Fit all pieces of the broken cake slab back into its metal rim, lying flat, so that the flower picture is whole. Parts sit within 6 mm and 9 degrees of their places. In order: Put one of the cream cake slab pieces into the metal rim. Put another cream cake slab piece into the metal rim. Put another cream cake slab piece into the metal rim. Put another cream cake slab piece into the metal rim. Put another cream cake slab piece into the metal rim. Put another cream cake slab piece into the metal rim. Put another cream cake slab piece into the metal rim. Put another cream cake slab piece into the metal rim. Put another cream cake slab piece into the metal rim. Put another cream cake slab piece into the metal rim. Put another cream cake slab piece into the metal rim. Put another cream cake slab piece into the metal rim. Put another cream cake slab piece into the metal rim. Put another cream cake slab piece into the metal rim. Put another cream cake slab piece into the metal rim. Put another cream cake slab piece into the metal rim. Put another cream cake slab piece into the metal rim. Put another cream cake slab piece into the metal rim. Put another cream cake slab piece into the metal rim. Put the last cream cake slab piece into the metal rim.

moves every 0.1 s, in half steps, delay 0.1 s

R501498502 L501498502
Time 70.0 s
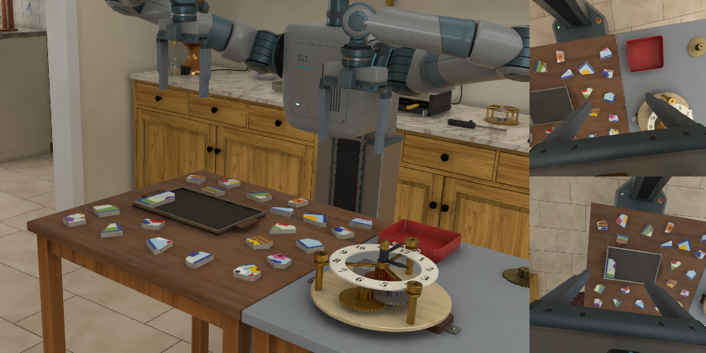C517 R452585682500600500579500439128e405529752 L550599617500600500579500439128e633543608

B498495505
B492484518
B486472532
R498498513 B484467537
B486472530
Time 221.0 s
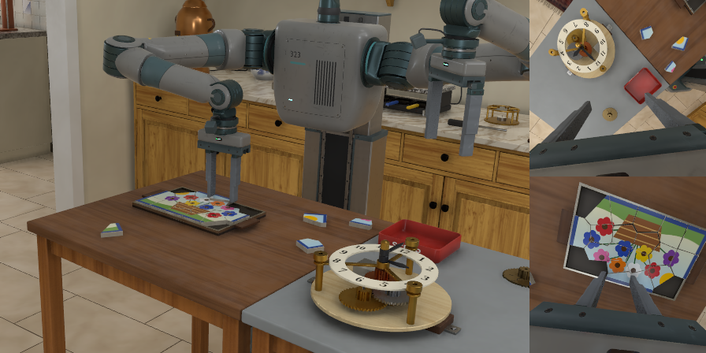C517 R478651675499600500412499547055e408568720 L594589587500600500472500596126e658548637

hold
hold
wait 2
R499498503499502498510
R499498503499502498503
R499494503
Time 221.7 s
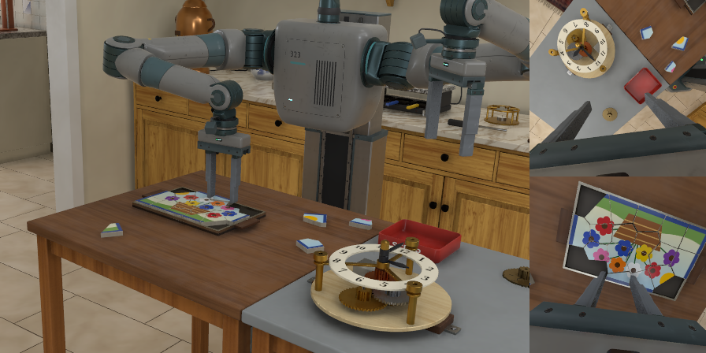C517 R478651676500600500412500548065e407569720 L594589587500600500472500596126e658548637

R502484504500500500500
R519474497500496500500
R545462487500490500500
R583462472500482500500
R618468458500476500500
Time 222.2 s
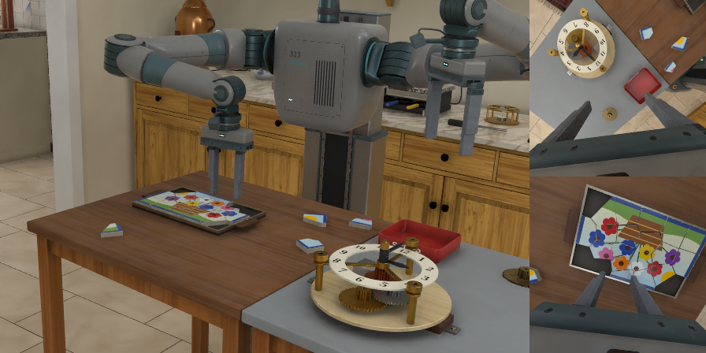C517 R483647674500600500410500544058e411566716 L594589587500600500472500596126e658548637

R646480451500472500504e614492386
R661490445500468500500e633496383 Le496500497
R667496444500466500503
R670504445499466498500
R664506446499468498503
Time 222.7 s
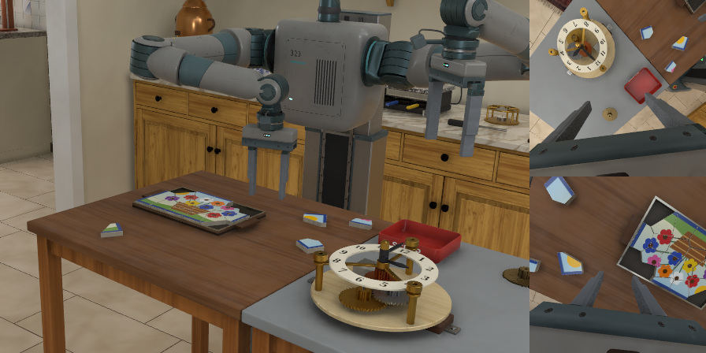C517 R513645663500600501403499525066e435565694 L594589587500600500472500596126e658548637

R652514450497470499500
R622516461497476499500
R584516474497484499500
R545510487
R518506495
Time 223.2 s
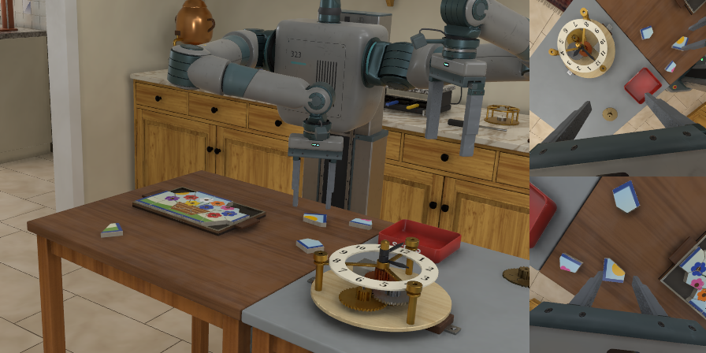C517 R536648656499600500400499510069e457568684 L594589587500600500472500596126e657548637

R504502500499498498500
R501500502
hold
hold
hold
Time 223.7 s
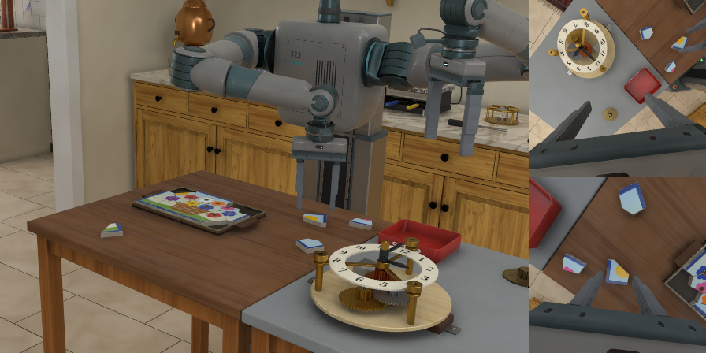C517 R537648655500600500400500509069e457569684 L594589587500600500472500596126e657548637

hold
R498502501
R498508501
R498518501
R501524502
R501526502
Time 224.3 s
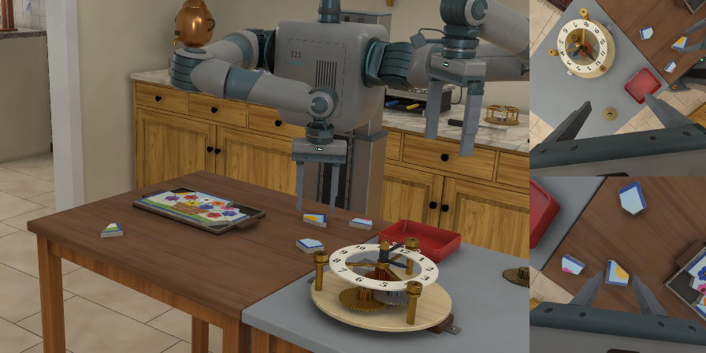C517 R536651655500600500400500509069e457570684 L594589587500600500472500596126e657548637

R501526502
R499520503
hold
R499504503
hold
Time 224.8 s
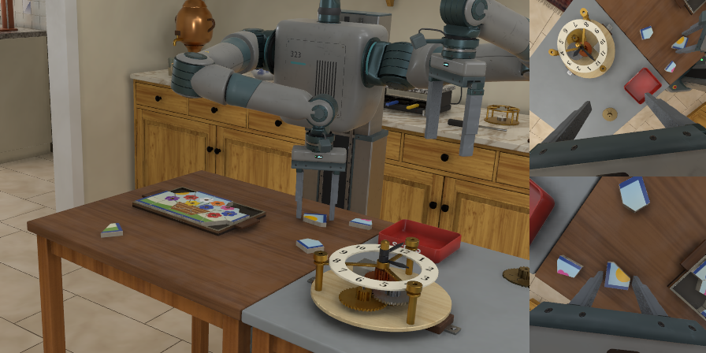C517 R537654655500600500400500509069e458573684 L594589587500600500472500596126e657548637

R499498503500500500483
hold
R499498503
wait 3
R499488503
R499476503
R496460505498498501500
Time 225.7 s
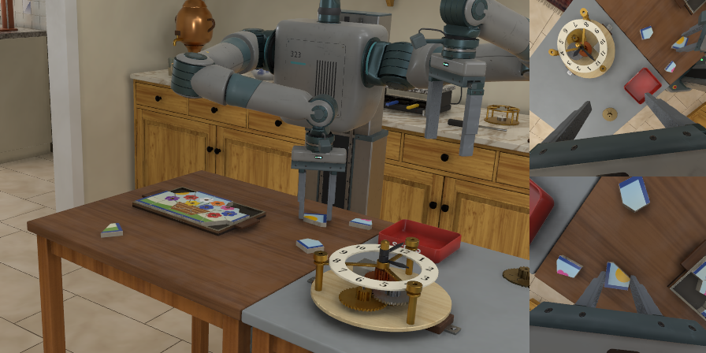C517 R537654655500600500400500509056e458572684 L594589587500600500472500596126e657548637

R487452509500496500500
R459456521500486500500
R427468534500476500500
R394482547500466500500
R371492556500458500500
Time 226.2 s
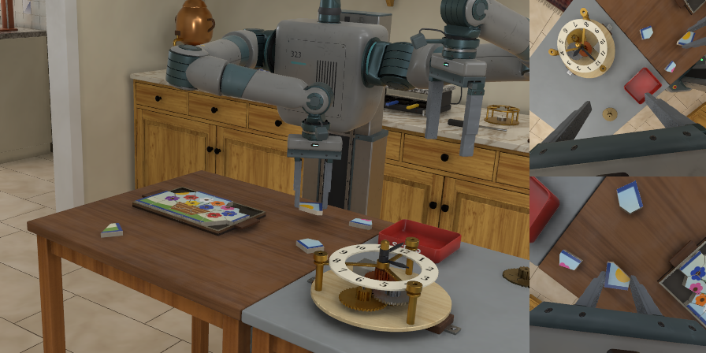C517 R530647658500600500400500501056e448567688 L594589587500600500472500596126e657548637

R359496563500454500500e375488572
R356498566501452502500e371488581
R356498566501452502500e376486590 Le496500497
R356496566503452501500e378488600
R356500566503452501500e381492610
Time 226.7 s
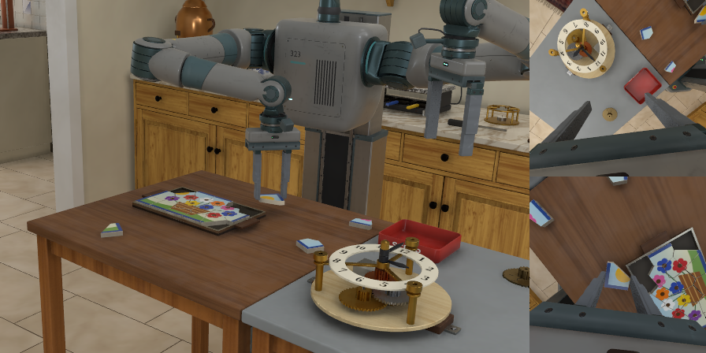C517 R503646669500600499404500471056e423565704 L594589587500600500472500596126e658548637

R355498565503452501500e388492618 Le496502497
R355498565500452500500e394494625
R355496565500452500500e403490630
R356500566500452500500
R358504565501452502500
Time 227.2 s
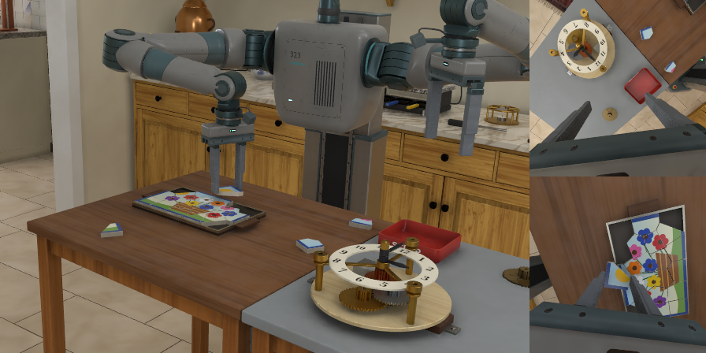C517 R475646681501600500419500442056e402563728 L594589587500600500472500596126e658548637

R365508562501454502500
R380510556501460502500
R413510541500470500500
R446508526500482500500
R473504514
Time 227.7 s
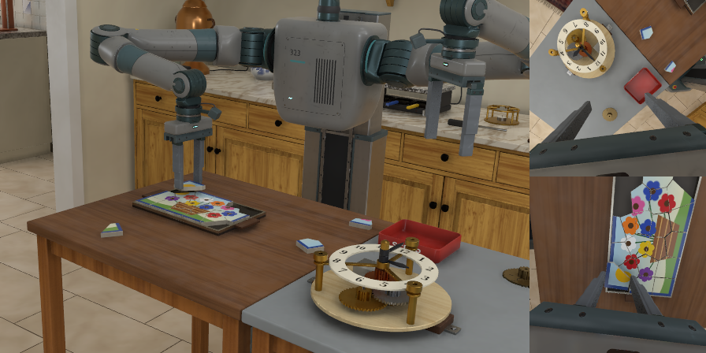C517 R452648691501600500437500422056e391564750 L594589587500600500472500596126e658548637

hold
hold
hold
hold
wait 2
R501500502
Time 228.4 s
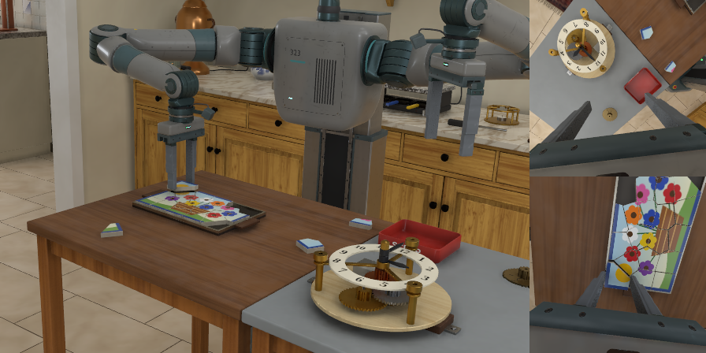C517 R450649692500600500439500421056e391564751 L594589587500600500472500596126e658548637

R502504504
R502506504
R501508502
R500508500
R499508498
R499506498
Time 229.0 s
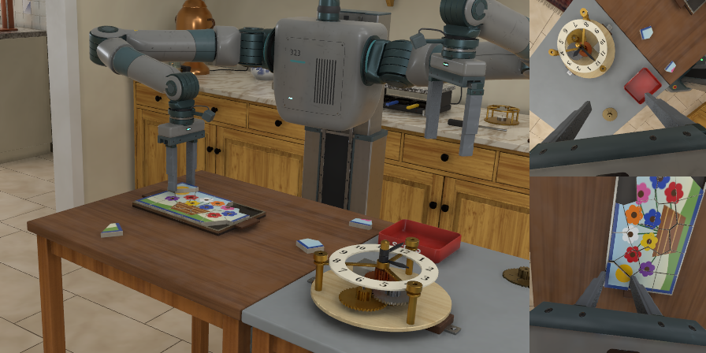C517 R450650692500600500439500421056e391566751 L594589587500600500472500596126e658548637

R500506500
hold
R500502504
hold
R499500503
hold
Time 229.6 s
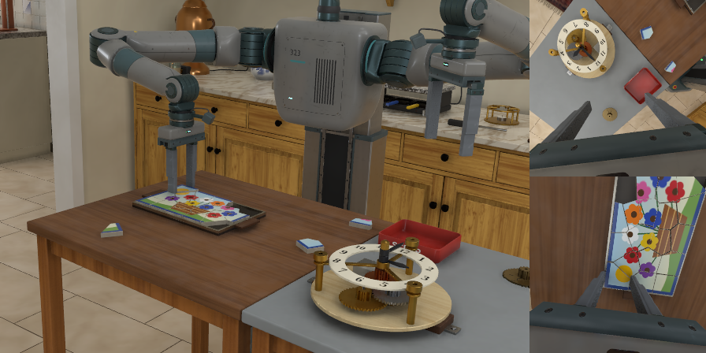C517 R450651692500600500439500421056e391566751 L594589587500600500472500596126e658548637

hold
hold
R499498503500500500510
R499498503500500500504
hold
hold
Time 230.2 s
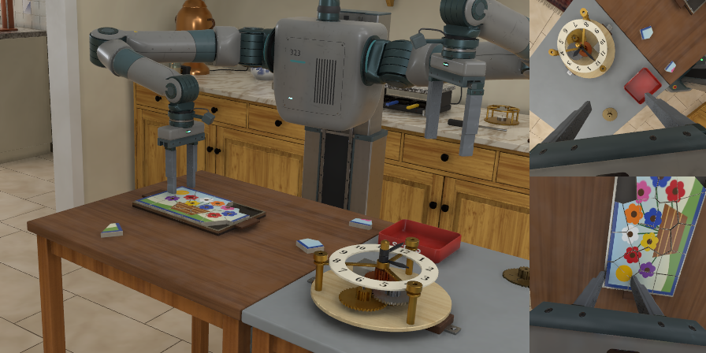C517 R450651692500600500439500421060e391566751 L594589587500600500472500596126e658548637

hold
R501490502
R507480501
R528468492498506501500
R556460482498514501500
R594466469500524500500
R624476457500530500500e557490375
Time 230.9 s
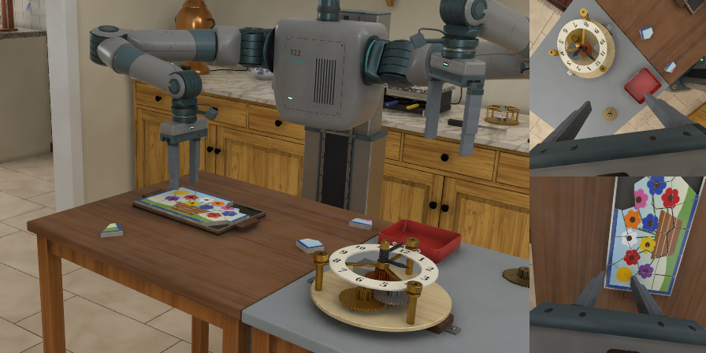C517 R454647690500600500436500423060e393564744 L594589587500600500472500596126e658548637

R643486450500536500500e577494354
R653494447500538500500e592498348
R656496448500538500500
R657500447499538498503
R657498447499540498500
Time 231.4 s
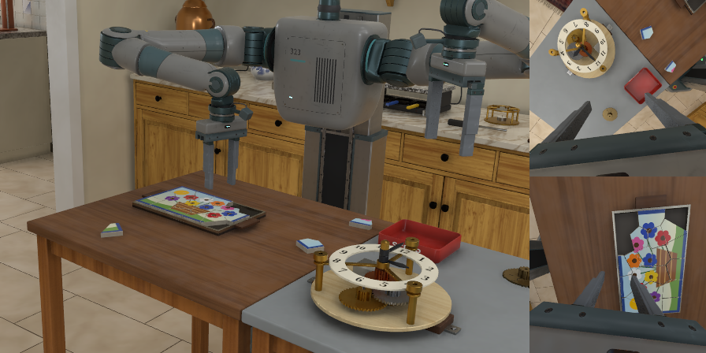C517 R482645680499600500420500440060e411564716 L594589587500600500472500596126e658548637

R657498447499540498500
R657498447499540498500
R656498445497538499500e635510395
R656498445497538499500e640506406
R656498448497538499500
